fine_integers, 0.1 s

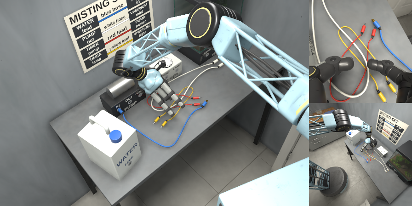R 816 88 89, -11 -62 -78, -99 9 7, 24, tips 0 -25 158, 30 125 157, 0 23 160, -30 122 159. Camera -18 392 1106, 61 -17 -78, -36 -93 -8
81629,8798,8850,17406,-18594,5407,2379,0,-2455,15824,3034,12491,15684,0,2254,16001,-3034,12219,15927

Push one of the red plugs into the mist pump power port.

81758,5527,8434,14723,-20230,4402,2415,0,-2447,15833,3034,12432,15652,0,2260,16061,-3034,12537,15619
